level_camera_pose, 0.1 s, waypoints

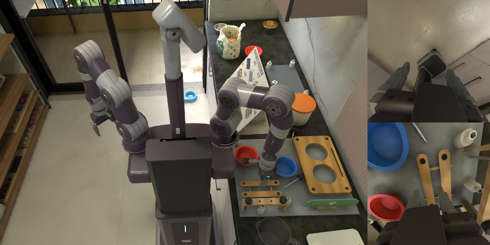R 310 1191 649, 1 100 0, 1 0 -100, 46. L -428 1116 912, 0 100 0, 75 0 66, 94. Base. Camera 1260, -3 77 64, 100 4 0
R578798412501600500501500400046 L393779478500600500575500566094 B500500500

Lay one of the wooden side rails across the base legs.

R578808413501600500501500400046 B499500500
